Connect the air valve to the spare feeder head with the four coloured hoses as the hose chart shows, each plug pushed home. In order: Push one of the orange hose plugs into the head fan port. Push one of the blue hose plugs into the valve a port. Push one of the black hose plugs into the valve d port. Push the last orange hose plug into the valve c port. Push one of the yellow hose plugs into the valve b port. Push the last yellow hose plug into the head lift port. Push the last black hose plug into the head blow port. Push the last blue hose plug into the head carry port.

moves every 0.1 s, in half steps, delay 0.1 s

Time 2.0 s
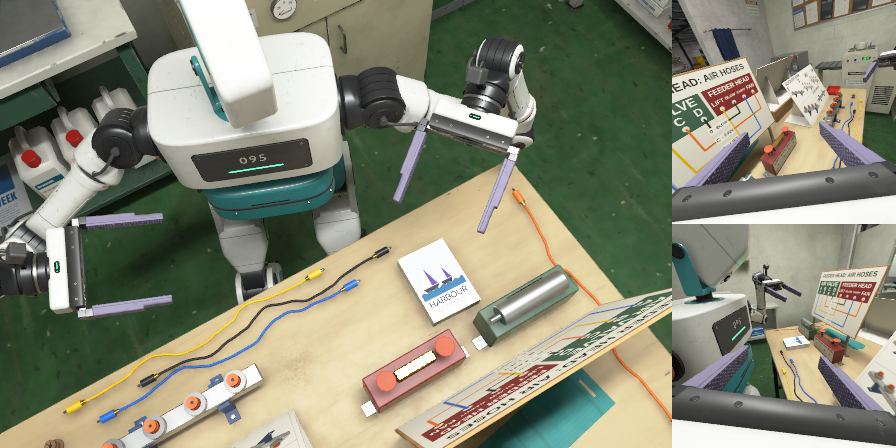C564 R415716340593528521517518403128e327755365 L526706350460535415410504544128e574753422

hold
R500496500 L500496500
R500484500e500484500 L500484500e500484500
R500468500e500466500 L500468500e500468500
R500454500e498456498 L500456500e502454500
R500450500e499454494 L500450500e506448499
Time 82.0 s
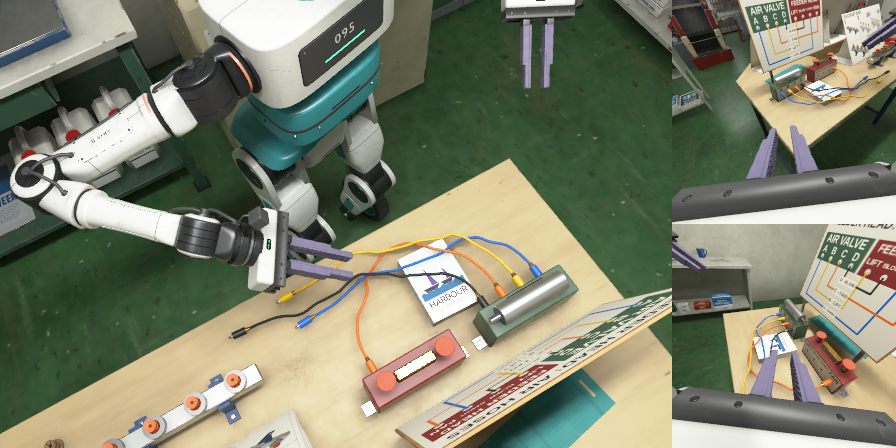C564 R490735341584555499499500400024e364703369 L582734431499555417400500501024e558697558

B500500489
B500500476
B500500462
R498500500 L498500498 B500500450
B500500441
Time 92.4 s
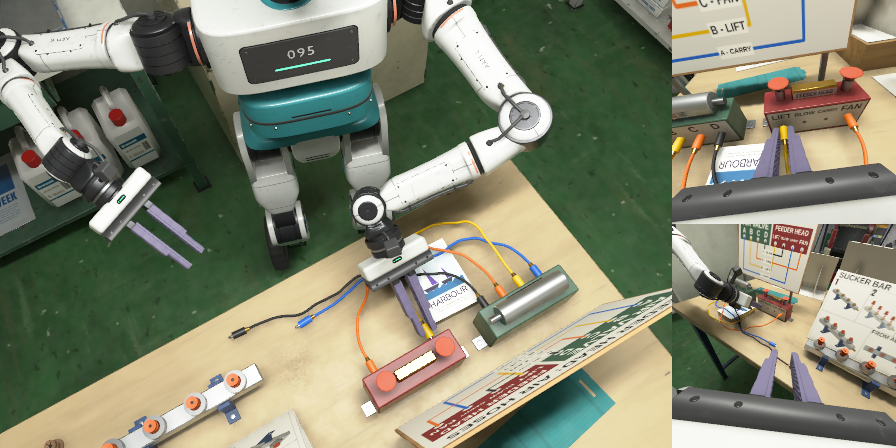C564 R421735346570555453444500417024e331703439 L525771321538560430413500452013e566706393

L509496484
L510496480
L513496478
L513496474
L516496471
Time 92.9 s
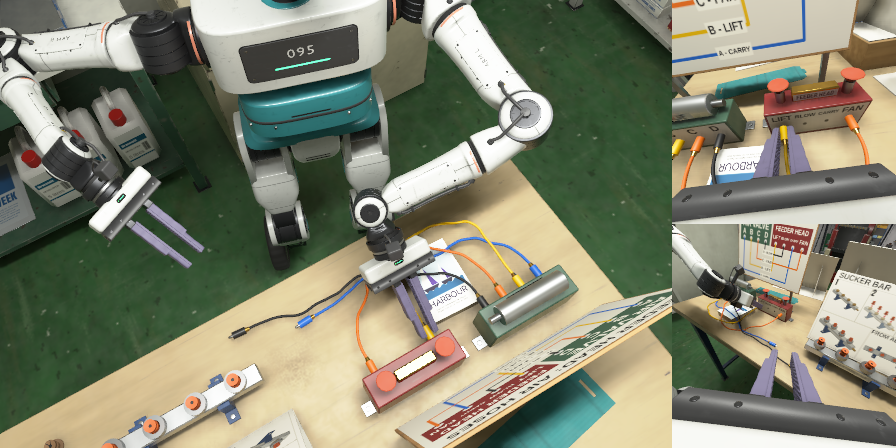C564 R421735347570555453444500417024e331703439 L526771319538562431413500452013e566706393

L514494472
L517494469
L500504498500500500500
L500502498
hold
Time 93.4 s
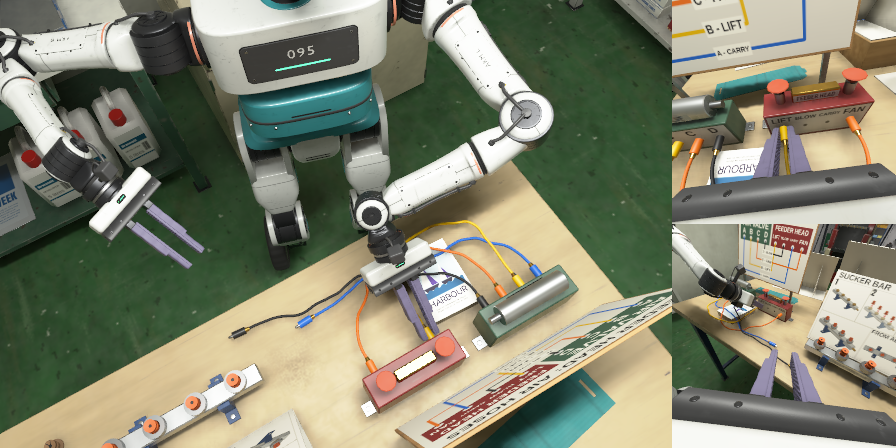C564 R421735346570555453444500417024e331703439 L526772319538562432413500451013e566706393

hold
hold
hold
L500502500
L498502502
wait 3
L498502502502500500510
hold
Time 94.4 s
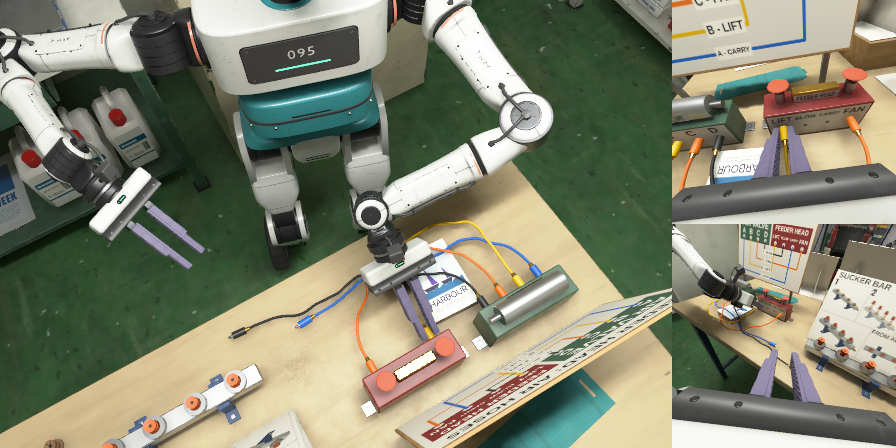C564 R421735346570555453444500417024e331703439 L526772319539562431413500451013e566706393

hold
hold
hold
hold
L497492505500504500500
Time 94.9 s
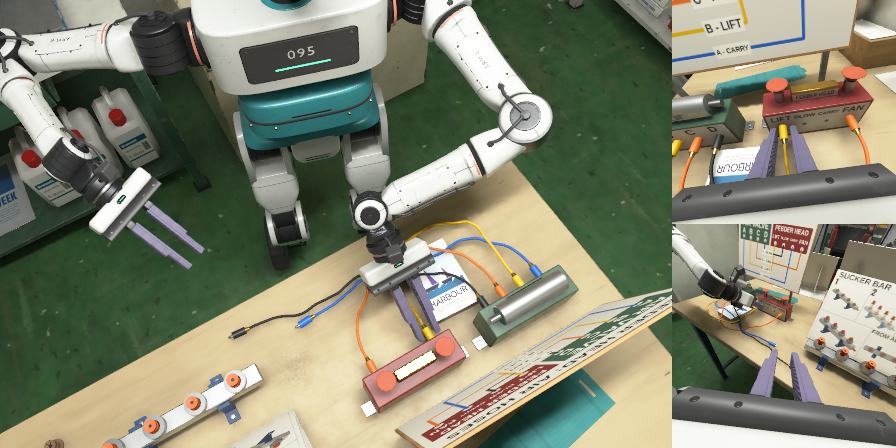C564 R421735346570555453444500417024e331703439 L526772320538562432413501452023e566706393

L491478514498508500500
L480466520498516502500
L463462523500526502500
L449470522500534500500e518476510
L440482516498536500500e513482507
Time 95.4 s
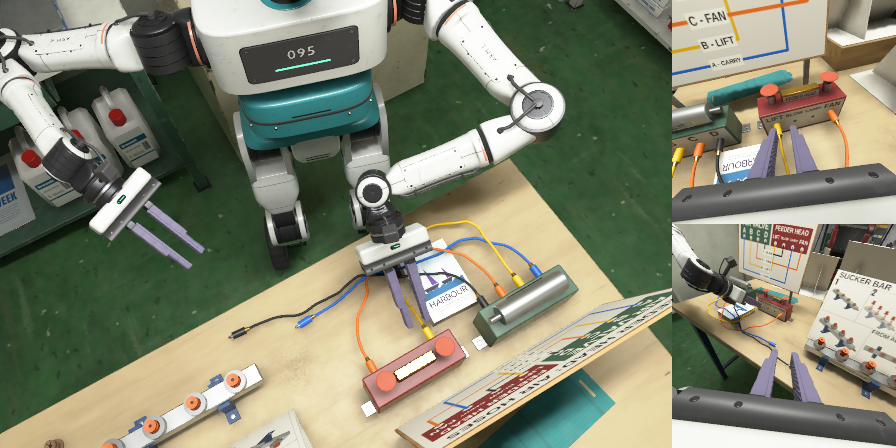C564 R421735346570555453444500417024e331703439 L517764325523562425405500470023e571701395

L435492509498538500500e505486503
L435498507498538500500
L433500507498536502500
L433500507500536502500
L434500505500538502500e504492503
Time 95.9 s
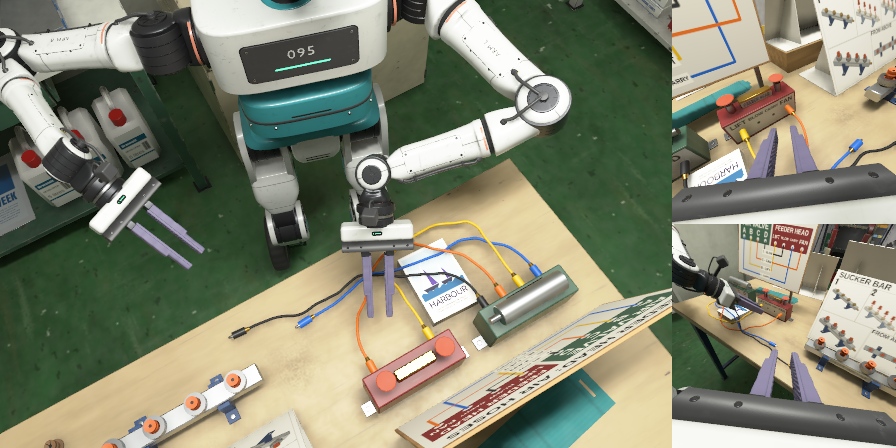C564 R421735346570555453444500417024e331702439 L499763327495560420400499505023e572700396

Re500502500 L434500505498538502500e502490500
L433500507498538502500e496490497
L433500507498538502500
L434498505498538500500
L434500505500538500500
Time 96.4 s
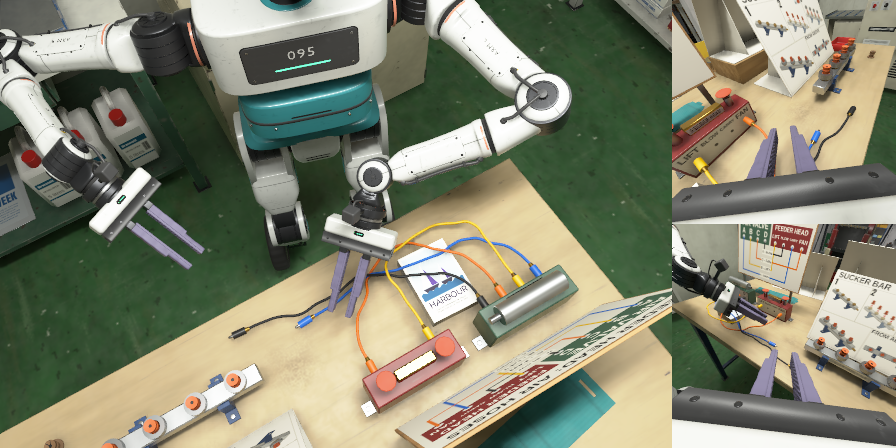C564 R421735346570555453444500417024e331703439 L480763329467559426409499540023e571697395

L433500507500536502500
L433500507498536502500
L435500507498538502500e484506491
L433500507500538502500e484512491
L434502505500538500500e475504485
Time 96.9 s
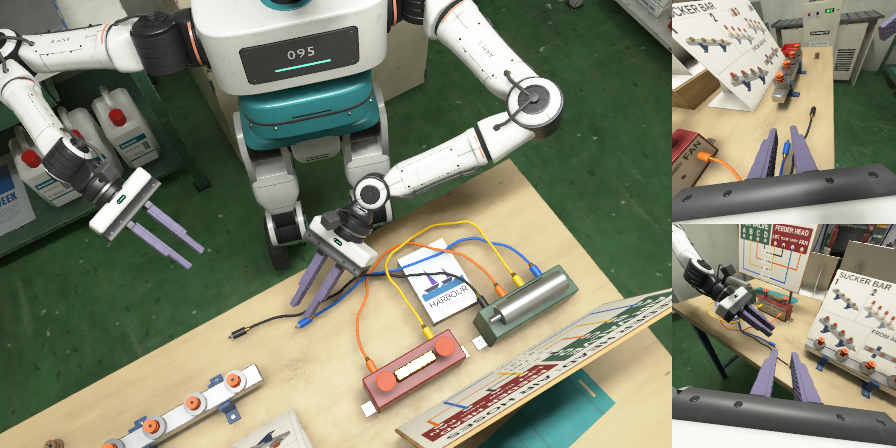C564 R421735346570555453444500417024e331703439 L462763331442557442429499570023e567698392

L434504505498538500500e464482478
L438510504498534502500e452470474
L445518501498532502500e442462474
L460524498498526500500
L476524495500516500500
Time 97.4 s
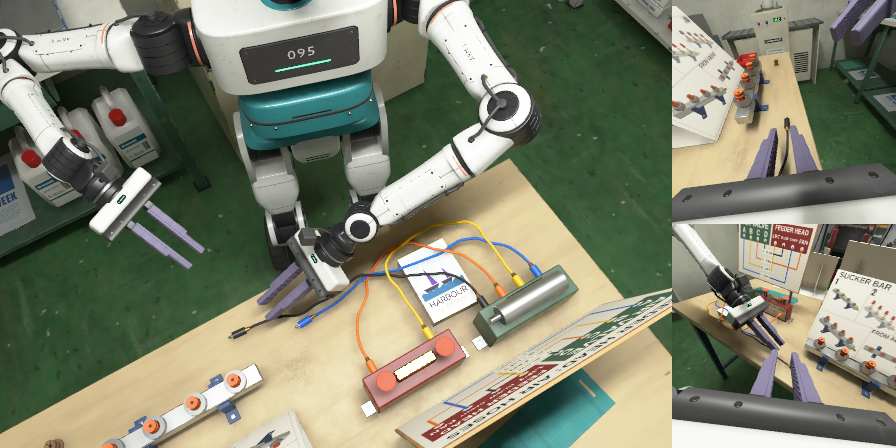C564 R421735346569555453444500417024e331704439 L446767331427556462454500589023e553691386

L488516498500510500500
L496508501500504500500
hold
hold
L489508494
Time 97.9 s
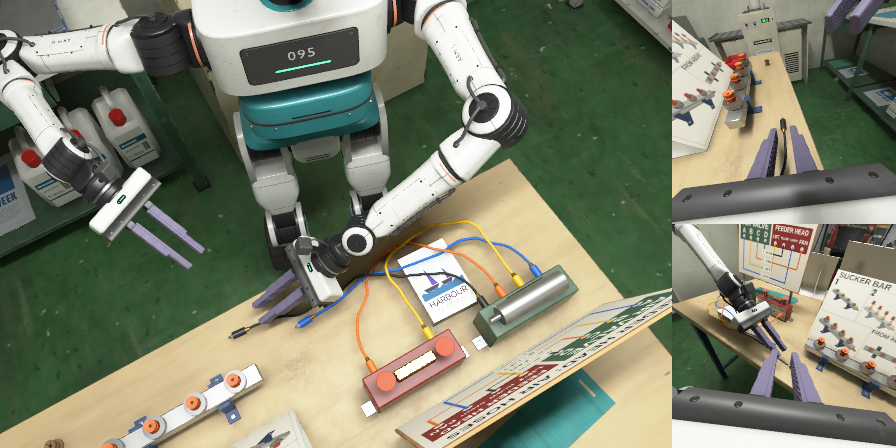C564 R421735346570555453444500417024e331703439 L444769331425556465458500591023e550690385

L476516487
L465524483
L459528480
L463530482500502502500
L470528486
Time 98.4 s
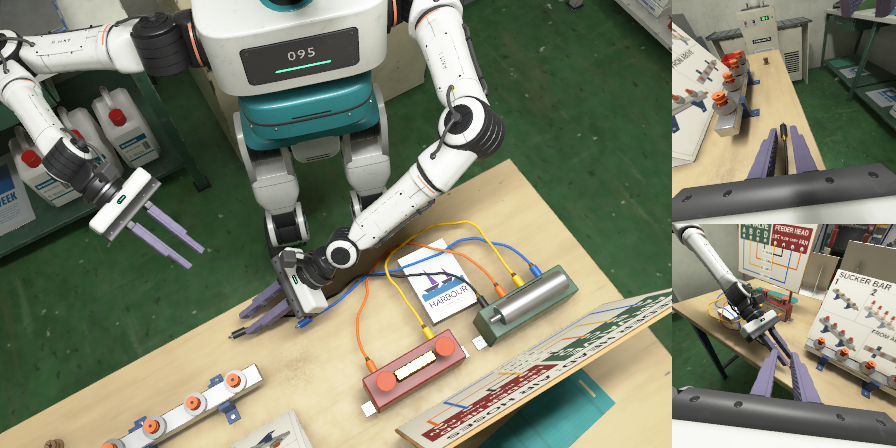C564 R421735346569555453444500417024e331703439 L435776326424556466458500591023e538695382

L480522490
L489518494
L495510497
hold
hold
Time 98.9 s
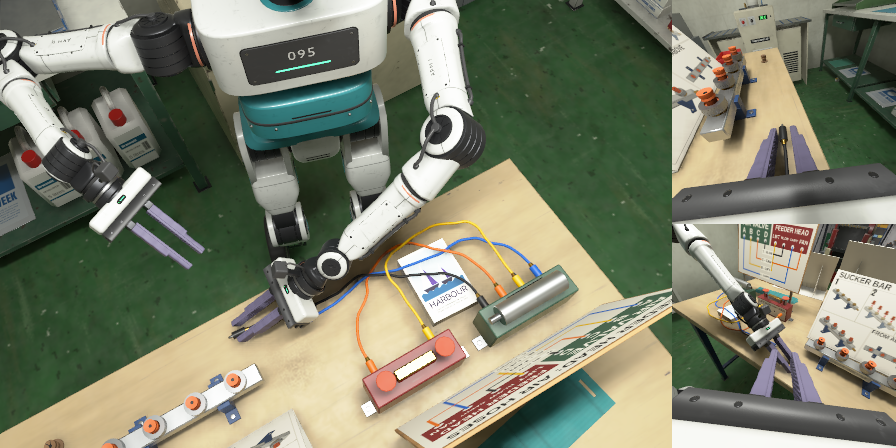C564 R421735346570555453444500417024e331703439 L432780324424556466459500591023e534698381

hold
L500500500500500500477
hold
hold
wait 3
L502492500
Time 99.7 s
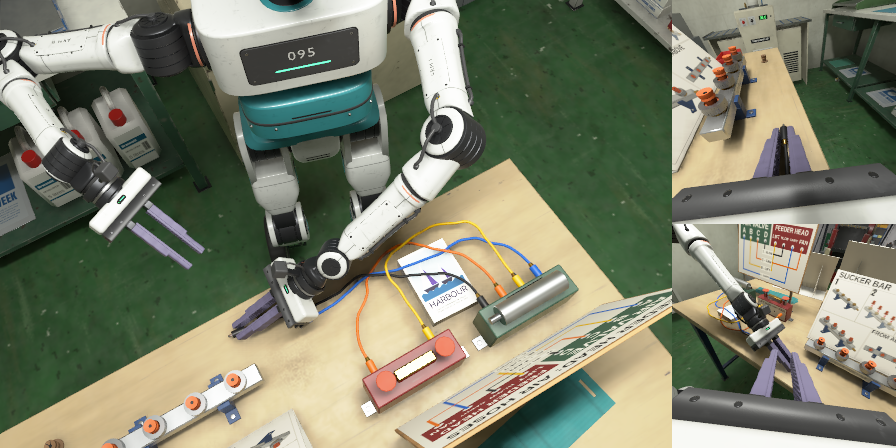C564 R421735346570555453444500417024e331704439 L432780325424556466459500591013e534698381

L506474501500498500500
L511450504500496500500
L521430508500494498500
L538432512500486500500e565470513
L558448516500474500500
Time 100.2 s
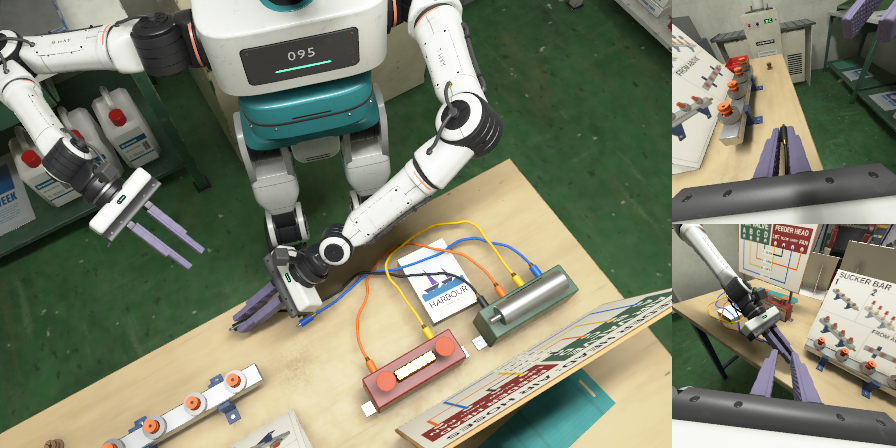C564 R421735346570555453444500417024e331703439 L437766326427556461452500588013e544690383

L570464516500466500500
L573476513500464502500
L570484508500464502500e561548531
L566490507500464500500e542534525
L564494505500464500500e531528520
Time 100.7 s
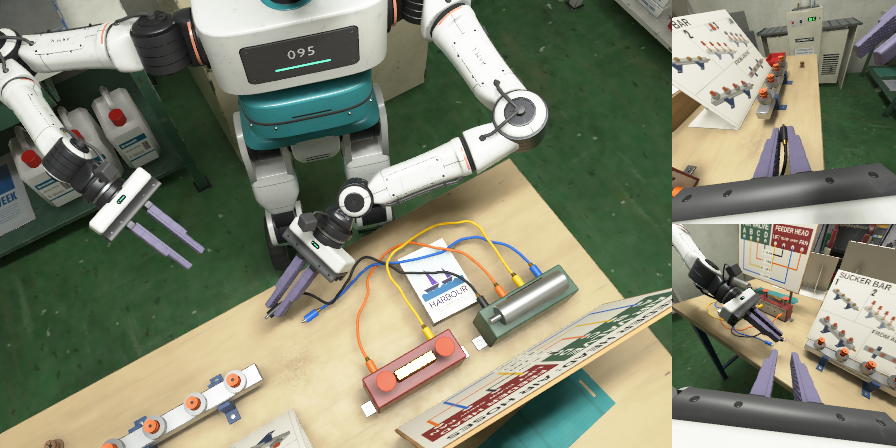C564 R421735346570555453444500417024e331703439 L457759330444556438426500567013e564703391

L567498503500462500500e521526517
L565500503500462500500e516524513
L565502501500464500500e510524512
L566504497500464500500e506520509
L566506497500464498500e500506502
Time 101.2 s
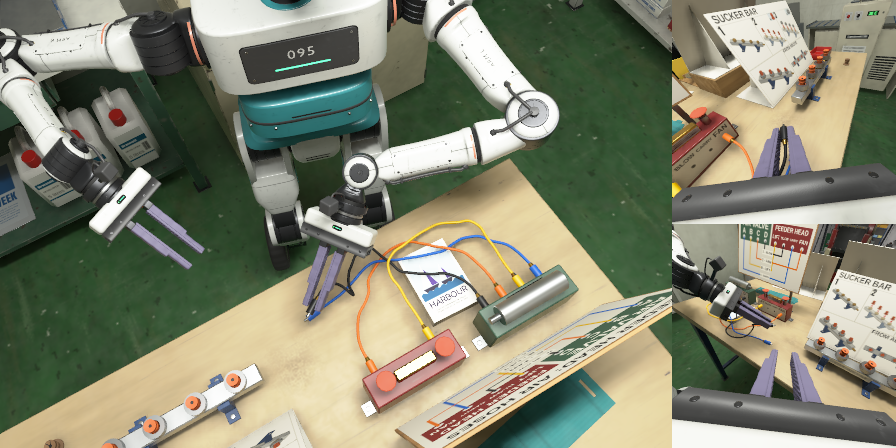C564 R421735346570555453444500417024e331703439 L475759330469555423407499537013e569709395

L566508495500462498500e494480491
L565508493500462500500e488476487
L563510490500464500500e487490491
L564512488500464498500e487504493
L562514486500462498500e485514493
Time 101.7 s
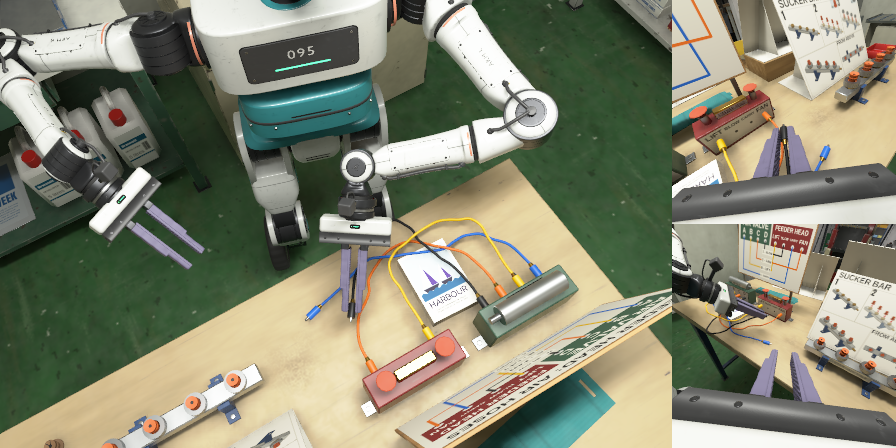C564 R421735346570555453444500417024e331703439 L493761328498555417400500503013e567707394

L558514483500462500500e481516492
L553516482500464500500e480508490
L551518482500464500500e471490482
L547524479500464500500e462480476
L542526476500466500500e460484478
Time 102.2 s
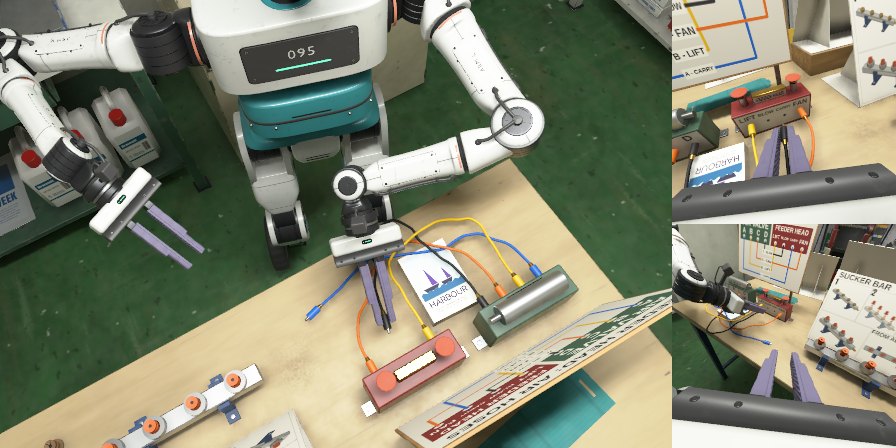C564 R421735346569555453444500417024e331703439 L508767323527555421405500468013e560706390

L535526478500470498500e465492483
L524522482500478500500e472500488
L514514491500488500500e485504495
Le493498496
hold
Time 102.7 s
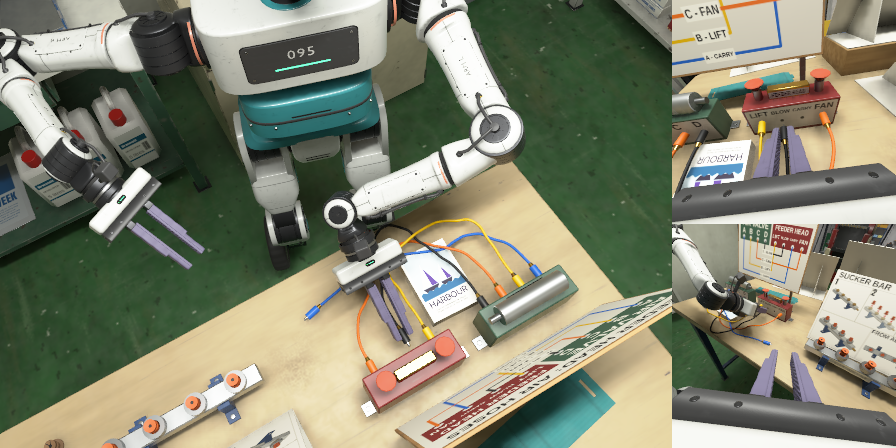C564 R421735346570555453444500417024e331703439 L514771319540555427413500452013e554706387

hold
hold
L502500498
L503500496e500494500
L503500495e496486497
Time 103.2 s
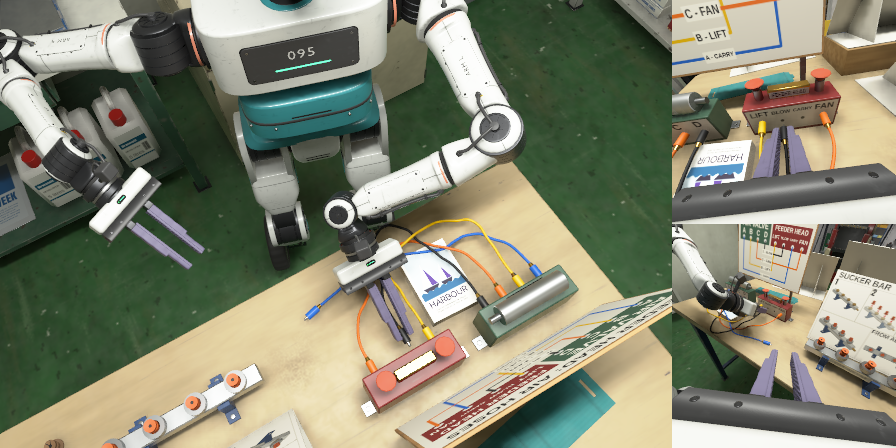C564 R421735346570555453444500417024e331703439 L514771319540555427412500452013e554705387

L503500496e493480494
L503500495
L506498493
L506498489
L506500489
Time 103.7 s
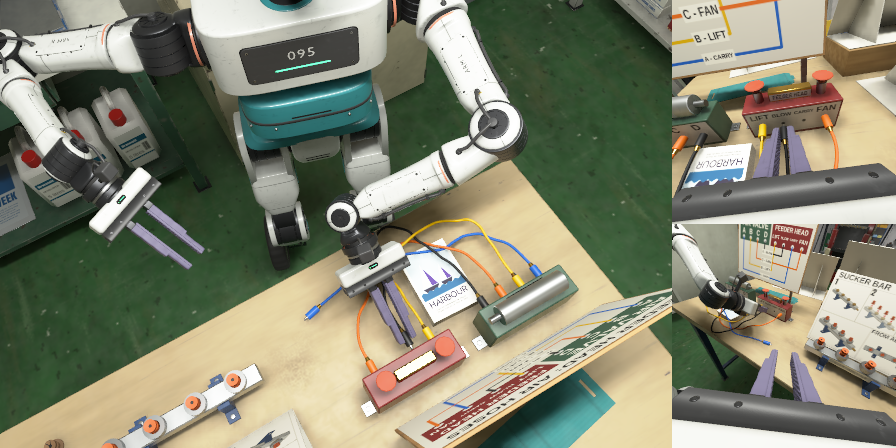C564 R421735346570555453444500417024e331703439 L516771317540555427412500452013e553702386

L504500491
L506498489
L507498487
L509496486
L510496482
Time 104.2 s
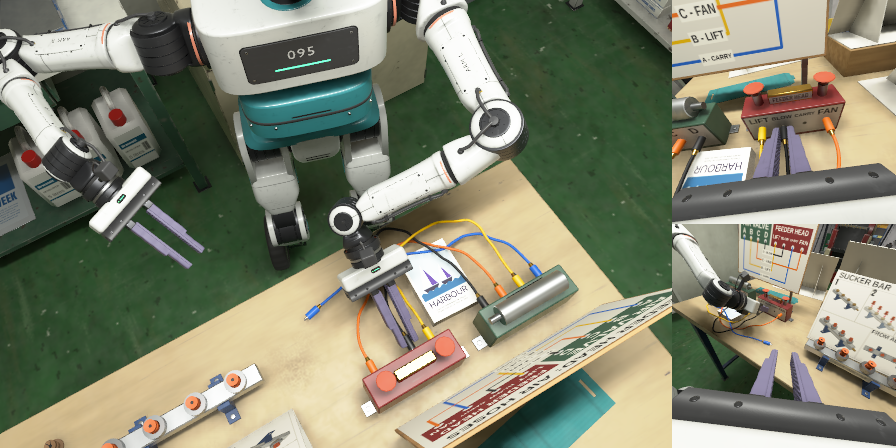C564 R421735347570555453444500417024e331703439 L516771316540556428412500452013e554702386

L513496478
L513496476
L516496473
L515496475
L516494471
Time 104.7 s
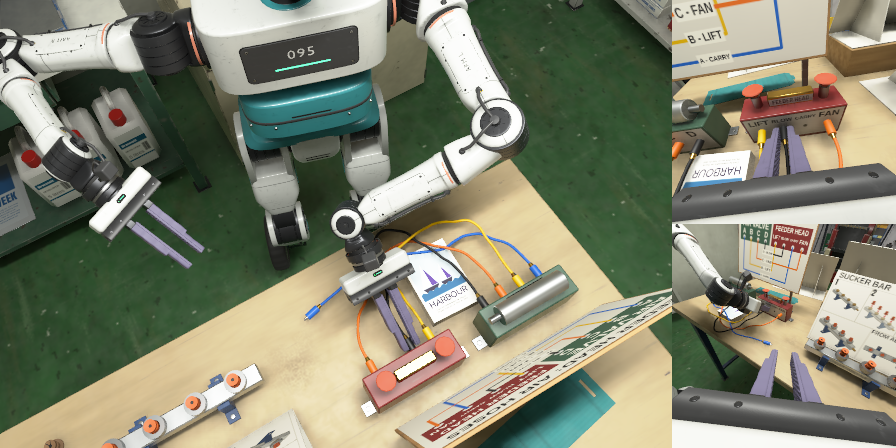C564 R421735347570555453444500417024e331703439 L517771314540557428412501452013e554702386

L519494467
L500500498498500500500
L502498498496500499500
L500498498496500499500
hold
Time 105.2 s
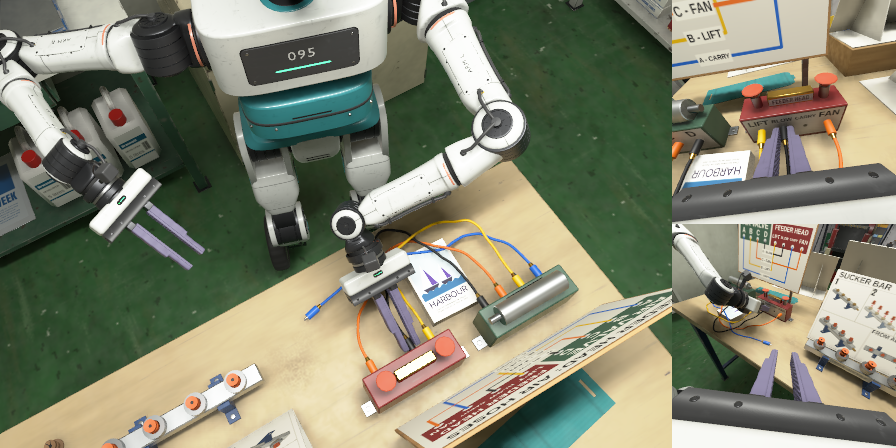C564 R421735346570555453444500417024e331703439 L517772314540557428412500452013e554702386

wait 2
L500494500496500499500
L500494502
hold
L499494504
hold
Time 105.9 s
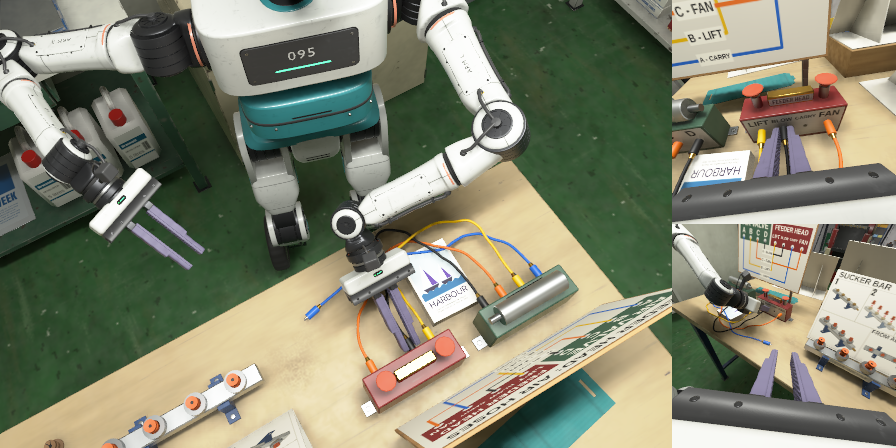C564 R421735346570555453444500417024e331703439 L517772314539556428412500452013e554702387

hold
L500498502500500500500
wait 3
L500500500500500500500
hold
hold
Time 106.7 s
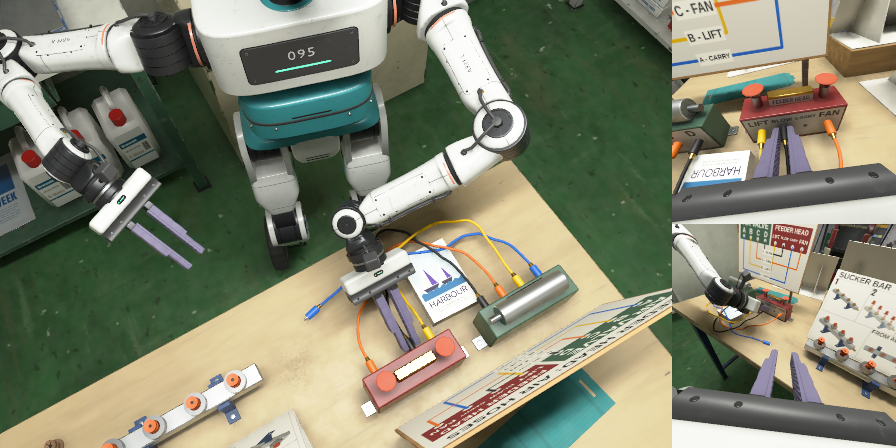C564 R421735346570555453444500417024e331703439 L517772314539557428412500452013e555702387

hold
L500500500500500500510
hold
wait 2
L499496504
L493482513498504498500
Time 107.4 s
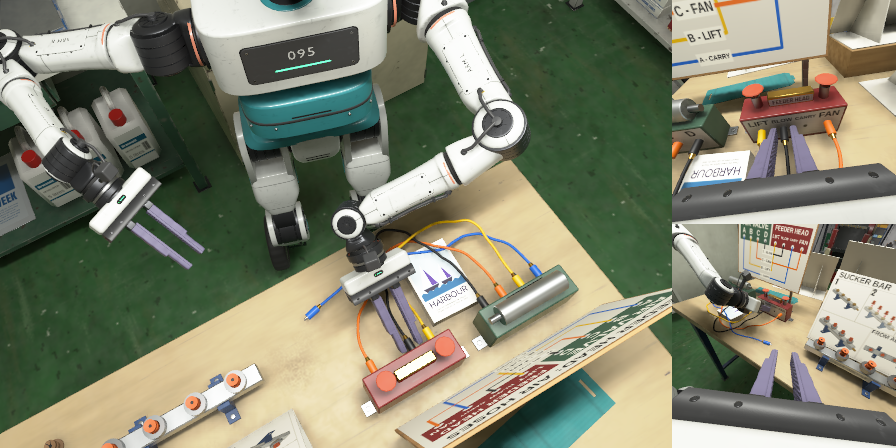C564 R421735346570555453444500417024e331703439 L517771314539557428412500452023e555702387

L487470522500512498500
L480468527506524501500
L476472528509532504500
L472480529510534502500
L467486530510534502500
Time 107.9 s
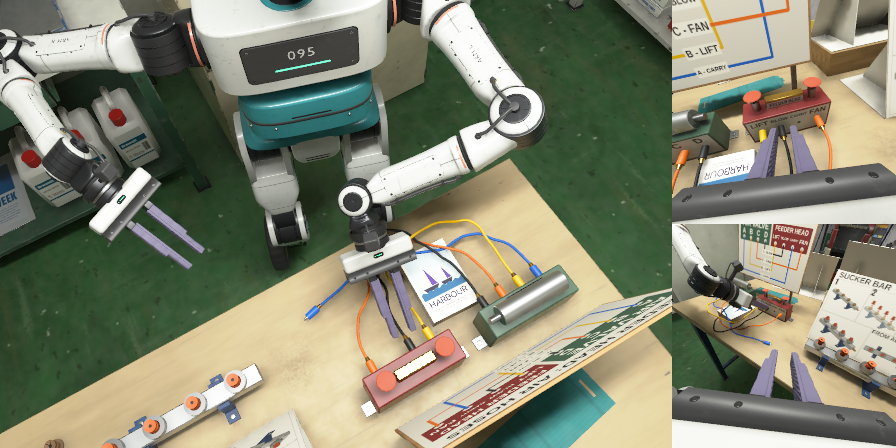C564 R421735346570555453444500417024e331703439 L512764321524560424404500470023e564695391

L465490530508534502500e536476522
L465494530508536502500e529474520
L465498530506536499500
L463500529504536499500
L463500529504536501500
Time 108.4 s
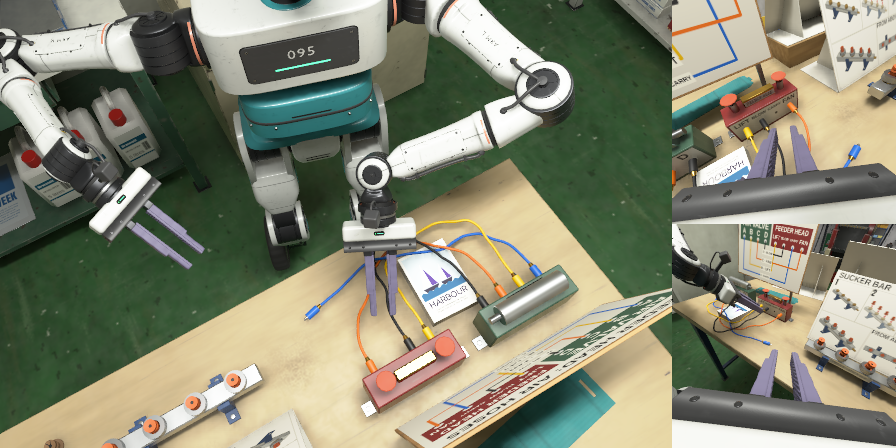C564 R421735346570555453444500417024e331703439 L502762329498565424400501504023e572690396

L463500529502536500500
L463502529500536500500
L463502529498536502500e521492518
L463500529498536502500
L462502529495536503500e526514522
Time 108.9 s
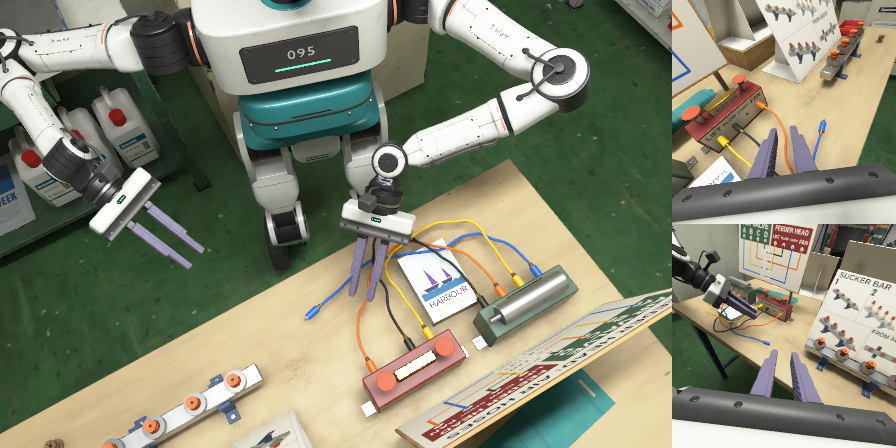C564 R421735346570555453444500417024e331703439 L492762338472565430408501538023e578688401

L462504527495536505500e528534524
L462508525495536505500e526544524
L463516519495536505500e518544520
L467524512495532505500e512536513
L479522504495522505500e505528507
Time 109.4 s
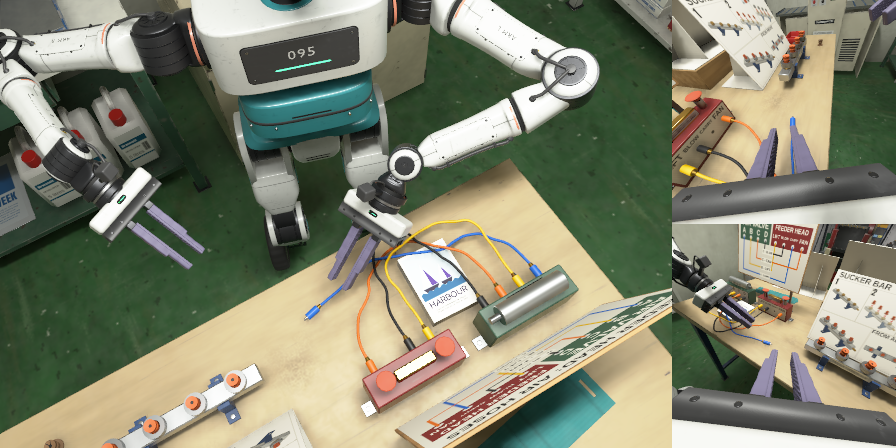C564 R421735346570555453444500417024e331703439 L481765344447561441426501567023e584698406

L488520498497514504500e503522505
hold
hold
L500500500500500500500
hold
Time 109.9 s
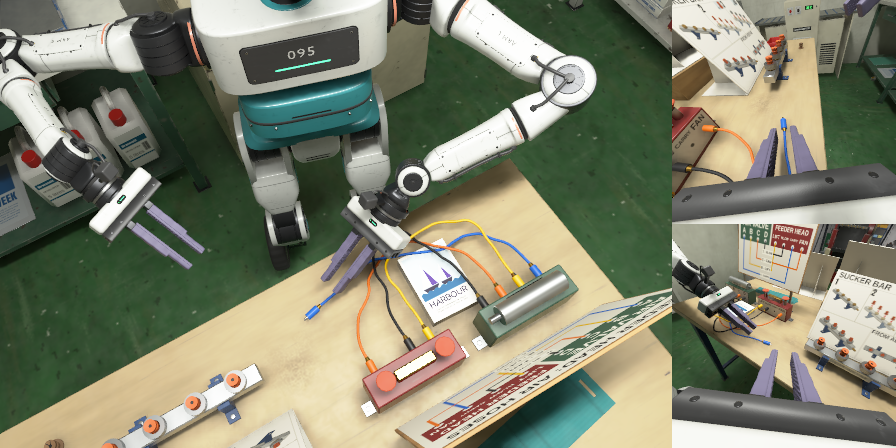C564 R421735346570555453444500417024e331703439 L479768344440558445432500574023e584701407

L498502498
L490510490e489518492
L480518480e482532486
L471526472e473548482
L466532469500498498500e469554482
L469534471e467550483
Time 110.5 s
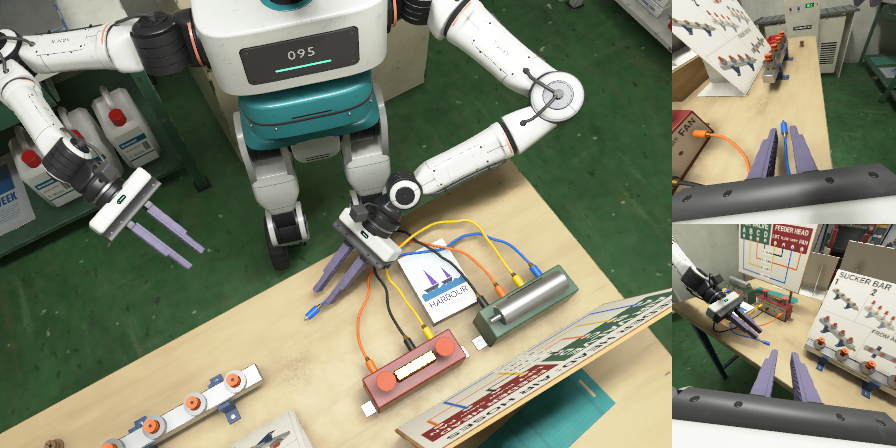C564 R421735346569555453444500417024e331703439 L473774338441559445432500573023e578710403

L474530476e472536486
L483524484e478524489
L490518490e487516495
hold
L500502500
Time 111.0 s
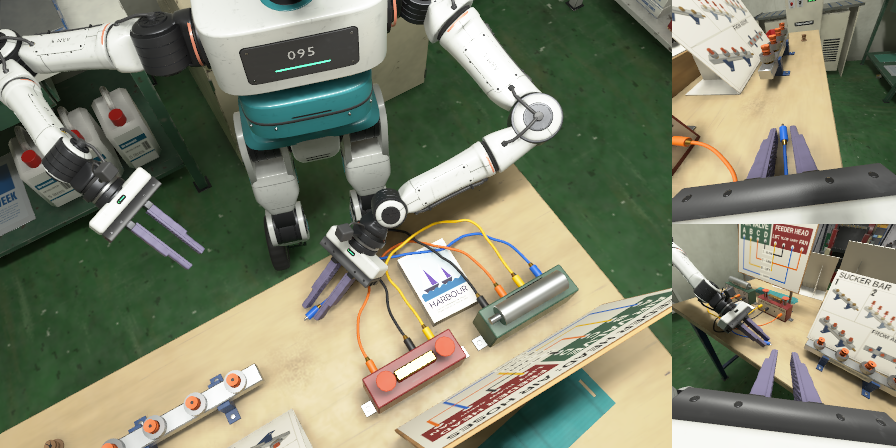C564 R421735346570555453444500417024e331703439 L469780334441559445432501573023e573716401

hold
L500502500502500500500
hold
hold
L500502500500500500477
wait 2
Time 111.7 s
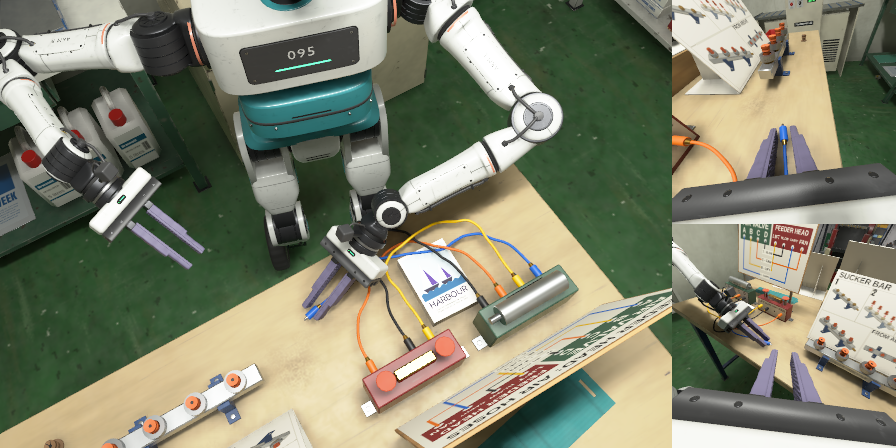C564 R421735346570555453444500417024e331703439 L469780334441559445432500573023e573716401

L500502498
hold
hold
L500498498
L502484498500498500500
L504464499500496500500
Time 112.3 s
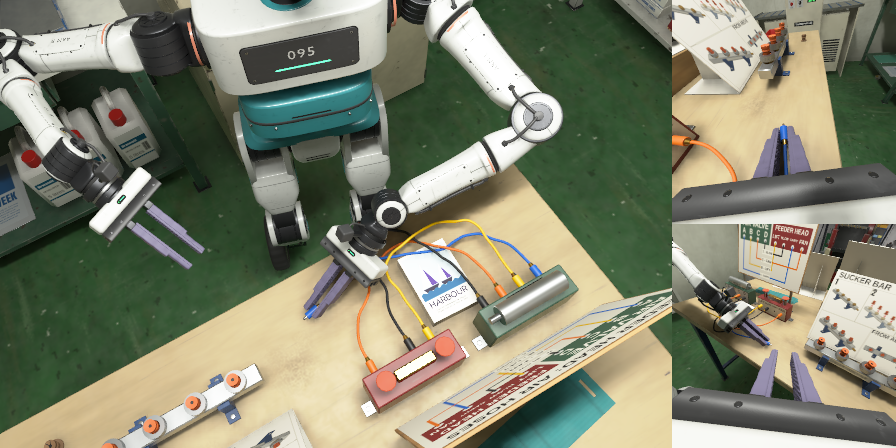C564 R421735346570555453444500417024e331703439 L469779334441559445431500573013e574716401

L509442498500490500500
L515434497500482500500e510474500
L524450493500474500500
L529470489500468500500
L531482486498466500500
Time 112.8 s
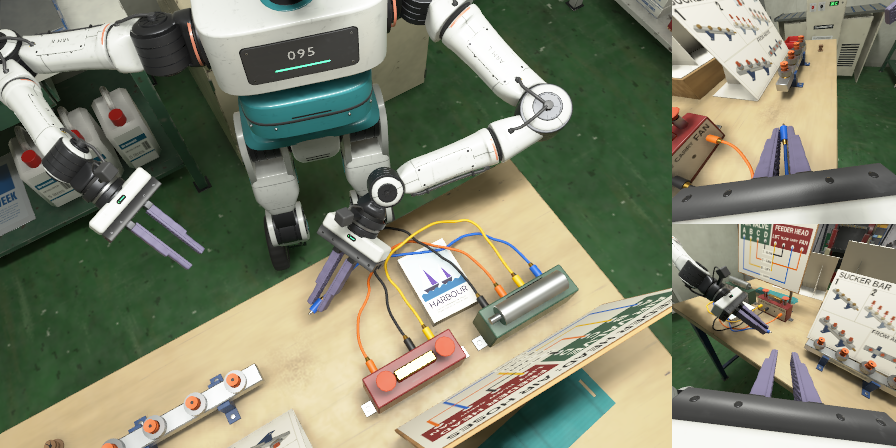C564 R421735346570555453444500417024e331703439 L474765333453559435418500558013e575713401

L534488484498464500500
L534492484500464500500
L534492484500464500500e480512488
L532494484500464500500e476510485
L534496484500466500500e473508484
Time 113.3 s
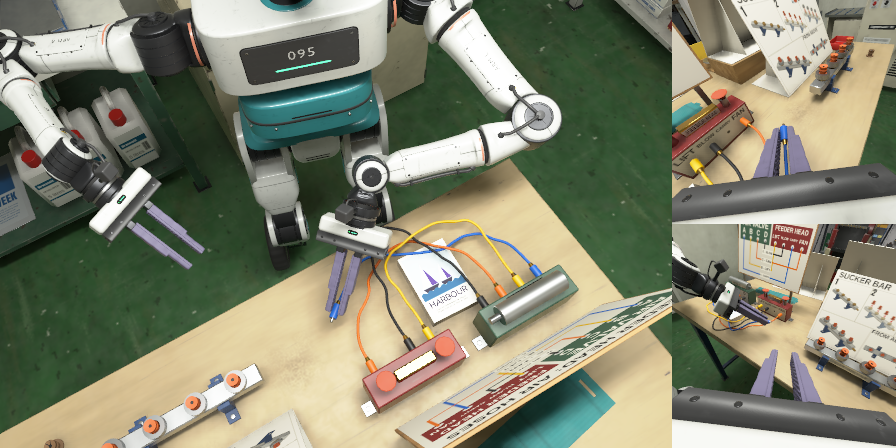C564 R421735346570555453444500417024e331703439 L483762328478559422404500527013e571717399

L534498484500466500500
L532500484500464498500
L534504484500464498500e463508480
L534508484500464500500e467502481
L534510482500464500500e465500481
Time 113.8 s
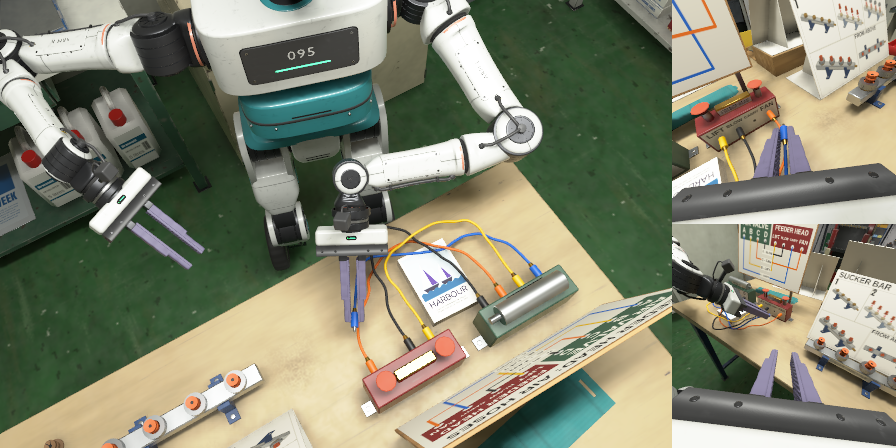C564 R421735346570555453444500417024e331703439 L493763324505559420400500493013e562720394

L532512482500466500500e464492478
L531514480500466500500e460484476
L531516476500466498500e460484478
L530522473500468498500e459486480
L526526473500472500500e463486482
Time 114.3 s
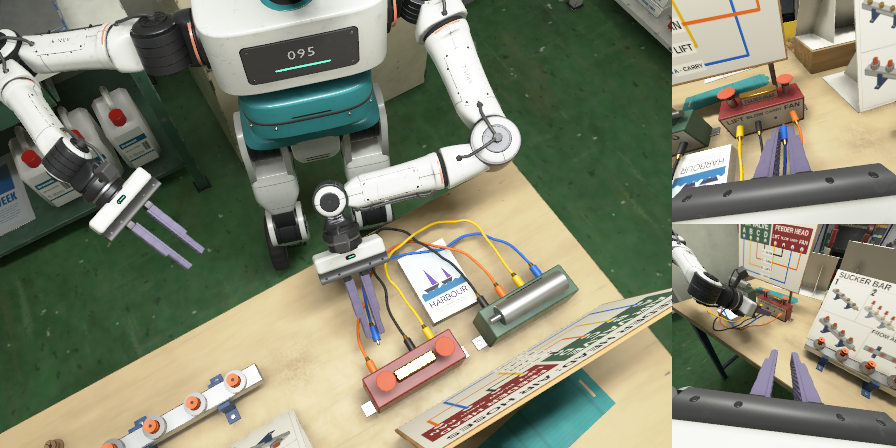C564 R421735346569555453444500417024e331703439 L502768317532559426408501461013e552716388

L518522479500480500500e474492489
L511516486500490500500e481494492
L506508493500496500500
hold
hold
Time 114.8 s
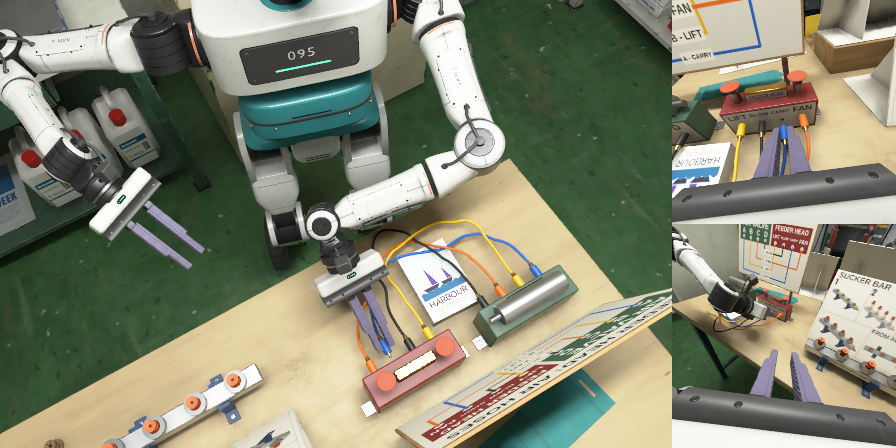C564 R421735346570555453444500417024e331703439 L505771314539559430412501452013e547715386

L500500500
L503500496
L505500495e501484496
L506500493e501482496
L504500493e499484496
L504500493e499484496
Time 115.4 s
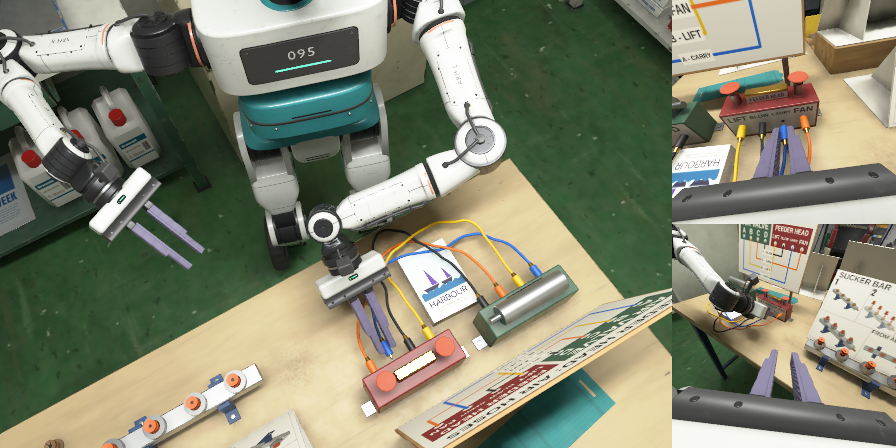C564 R421735346570555453444500417024e331703439 L506771313539559429412501452013e547712386

L506500491e497484495
L506498489e497480495
L506498491e500488498
L506498489e498492498
L507498485
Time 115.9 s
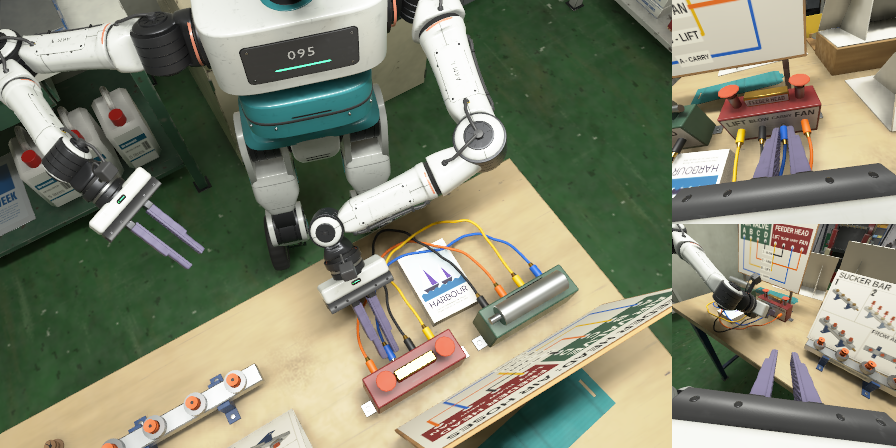C564 R421735346570555453444500417024e331703439 L507771311539560430412501452013e547708385

L509498484
L510496482
L513496478
L513496474
L516496473
